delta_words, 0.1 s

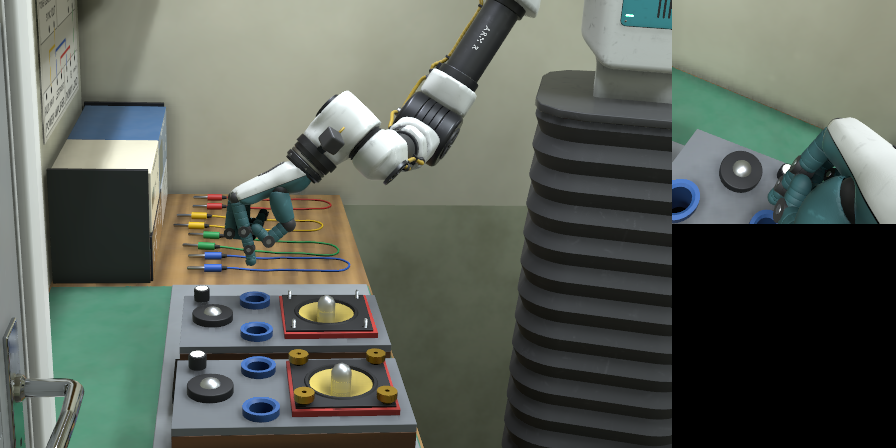R -95 517 1307, -9 96 -27, -100 -10 0, 0, tips 21 44 80, 18 46 124, 6 43 75, -10 40 66, -22 39 60. Base. Camera 697, 1 34 94, 100 -4 0

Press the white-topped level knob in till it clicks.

R left 22 down 1 away 6 tipaway 4 ccw 9 open 1t500500500i500502501m500500500r500500500l500500500 B500500500
